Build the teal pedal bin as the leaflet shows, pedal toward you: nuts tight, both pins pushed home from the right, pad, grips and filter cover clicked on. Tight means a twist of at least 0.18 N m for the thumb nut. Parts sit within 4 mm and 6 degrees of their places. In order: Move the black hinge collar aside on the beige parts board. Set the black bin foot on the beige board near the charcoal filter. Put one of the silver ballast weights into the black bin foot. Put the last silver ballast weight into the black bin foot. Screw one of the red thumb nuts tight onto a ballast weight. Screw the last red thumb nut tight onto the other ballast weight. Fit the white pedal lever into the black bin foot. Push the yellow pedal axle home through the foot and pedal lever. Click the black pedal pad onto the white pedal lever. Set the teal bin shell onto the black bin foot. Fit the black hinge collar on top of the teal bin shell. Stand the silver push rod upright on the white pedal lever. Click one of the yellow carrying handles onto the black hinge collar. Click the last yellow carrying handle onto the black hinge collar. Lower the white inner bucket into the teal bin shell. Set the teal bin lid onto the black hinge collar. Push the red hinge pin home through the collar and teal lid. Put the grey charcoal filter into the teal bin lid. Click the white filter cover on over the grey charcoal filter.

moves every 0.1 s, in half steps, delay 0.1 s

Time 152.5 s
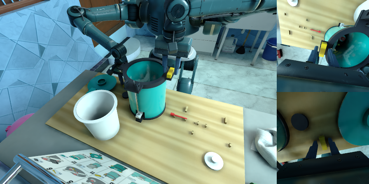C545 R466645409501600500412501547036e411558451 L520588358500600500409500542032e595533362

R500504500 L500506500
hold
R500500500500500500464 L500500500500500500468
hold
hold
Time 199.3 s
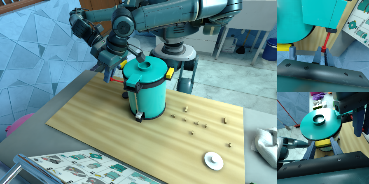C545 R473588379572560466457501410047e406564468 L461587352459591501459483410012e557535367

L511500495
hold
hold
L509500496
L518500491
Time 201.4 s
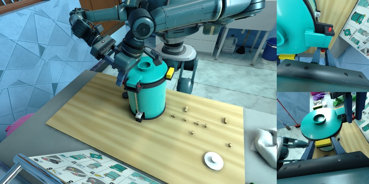C545 R473588379572560466457501410063e406564468 L473587347459591501459483411024e568534363

hold
R496490502e499488507 L503490501
R487474506 L507470501
R476470514501504502500 L524456495499502498500
R463482525502508504500 L549452483498504496500
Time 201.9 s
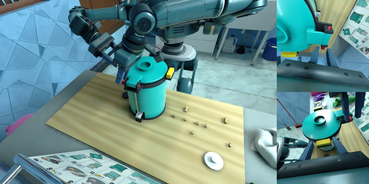C545 R470583381571561465456501410063e406561470 L475581347460591501458483411024e570531364

R458516532504522509500 L573468467499510494517
R458562532510540515500 L593500453500518491500
R467596525515554517500 L599530443498524487500
R484612512519562517500 L596556440497526484500
R498614505521562516500 L586570443497528484500
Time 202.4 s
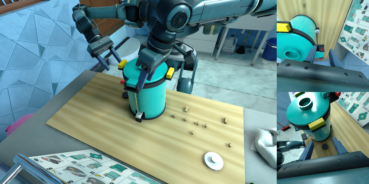C545 R461601388545574450424501434063e406563485 L499583334469595506442486420041e585535360

R506610499523562516500 L579576444497528484500e525532488
R511608495522562514500 L577580443495526485500e522532490
R514608493523562511500 L579580442493526486500e522534490
R519600493520554506500 L580580441493528486500
R522578490512536503500 L580580441493528486500
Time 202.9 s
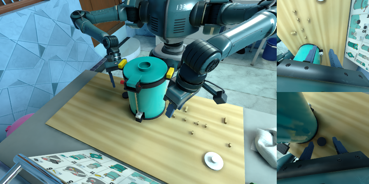C545 R465631387509588453401501484063e407569465 L522605319484598508421493439041e591545357

R518552491505518502500e513520449 L579580442491528486500
R509522496503508501500e508506474 L580580441489528487500
R502502499 L579578442489528487500
L579578442490526489500
L571572446492520493500
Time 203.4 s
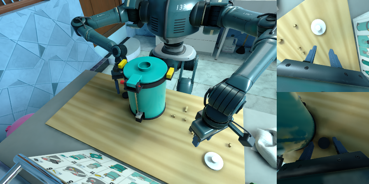C545 R467638386504589455400501493063e409572458 L544627303498600502408499462041e595556355

L557558457496510495500
L536536474496504497500
L514514489
hold
hold
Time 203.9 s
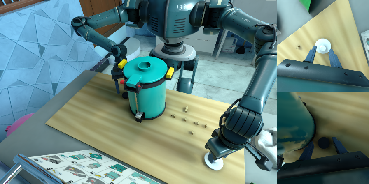C545 R467638386504589455400501493063e409572458 L553636296500600500406500466041e595562355

L498500501
hold
hold
hold
L498500501
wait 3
R500510500 L501512502
R500520500498500501500 L501524502
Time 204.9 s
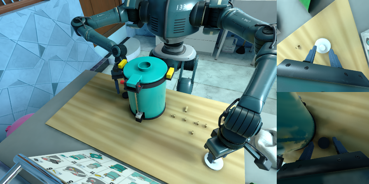C545 R467638386504589455400501493063e409572458 L552636296500600500406500466041e595562355

R500518500 L501530502
R500512500 L501526502
R500508500 L500518500
R500508500 L500510500
L498504501
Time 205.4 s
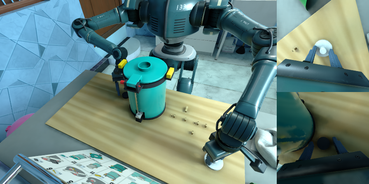C545 R467642386504589454400500493063e409574458 L552643297500600500406500466041e594565355

hold
R500500500500500500473 L500500500502500499460
hold
hold
hold
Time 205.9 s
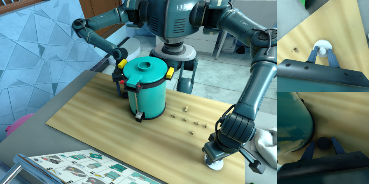C545 R467643386504589454400501493046e409574458 L552643297500600501406500466024e594565354

hold
hold
R500500500500500500493
hold
R500500500500500500504
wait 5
R496478502
R493452508
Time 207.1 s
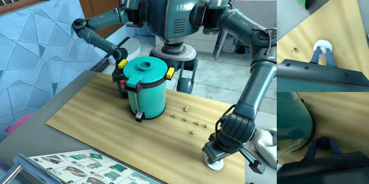C545 R467641386504589454400501493042e409573458 L552643297500600501406501466020e594565354

R487420520500504500500
R487396528502506499500e487446537
R501382530502508499500e494438525
R518378529500510500500e503438505
R532378525500512500500
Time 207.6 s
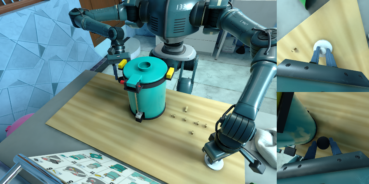C545 R467612393501589454400501499042e407559465 L552643297500600501406500466020e594565354

R541378520502512499500
R547382506503512501500
R553390490501512502500
R557408461500512500500e548428424
R559432434500512500500e560438413
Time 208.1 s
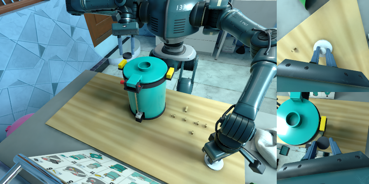C545 R480582392496589455401501510042e415541451 L552643297500600501406500466020e594565354

R563460410500510500500e569458404
R564486398499508498500e573478407
R554504410
R538514433497502499500
R520510464
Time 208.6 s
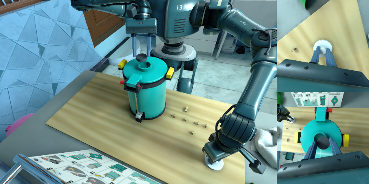C545 R496578370494590456401501517042e433535429 L552643297500600501406500466020e594565354

hold
R497502499500500500500
hold
R500502500
R501508502
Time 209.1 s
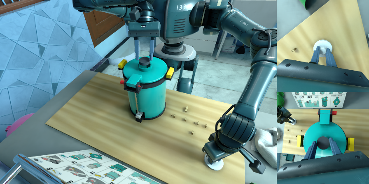C545 R496578368494589456401501517042e434535428 L552643297500600501406500466020e594565354

R501514502
R500516500
R500518500
R500516500
R500510500
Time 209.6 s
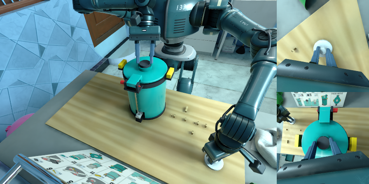C545 R496583368494589455401501517042e433537428 L552643297500600501406500466020e594565354

R500506500
hold
hold
R500502500500500500514
hold
hold
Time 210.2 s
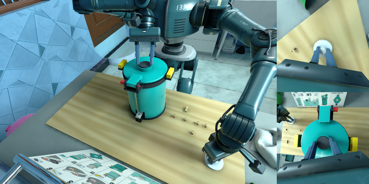C545 R497583368494589455401502517051e433537428 L552643297500600501406500466020e594565354

hold
R498492501 L500490500
R496472506 L498470501
R489460528508500498500 L488442512498502501500
R480464559519500498500 L471418532500506500500
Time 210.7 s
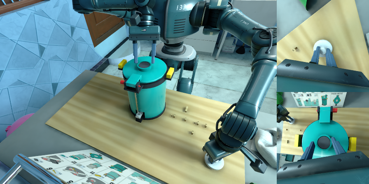C545 R496579370494590456401501517056e432535430 L552639297500600500406500466020e596561355

R468480586529500495504 L456406548500510500500e512438507
R461500608537500493500 L446408559500514500500e504436509
R459514618540502492500 L442414564502516499500
R460522619542502491500 L437416568502518499500
R464522604535500494500 L436416569502518499500
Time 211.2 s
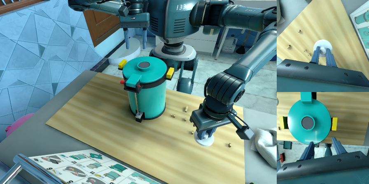C545 R486578396499599485402502518060e421538443 L538614312500600500402500478020e596546357

R470520581523500498500 L437418568500518500500
R482512551513500498500 L437420568501518502500
R493506521 L436420569503518501500
L436422571502518499500
L437424572500518500500
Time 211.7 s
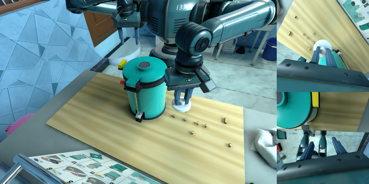C545 R480581411501600500402501518060e416541449 L521591331500600500400500495020e588534360

R500500500 L438432579500518500500
L439444590500518500500
L439464598500518500500e454464524
L442484606502516499500
L449500598502510499500
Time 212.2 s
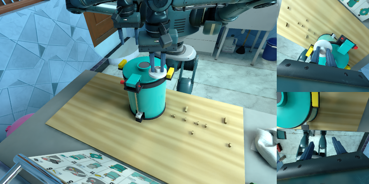C545 R480581411501600500402501518060e416541449 L503577355501600499401501513020e575525366

L462512574501506502500
L477512544501502502500
L491506518
L497502504
hold
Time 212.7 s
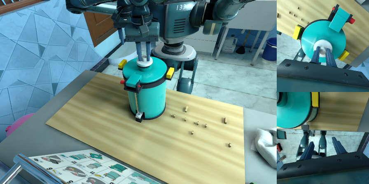C545 R480581411501600500402501518060e416541449 L496578369501600500401501516020e570524368

hold
hold
L502500499
hold
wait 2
L496506497509500496500
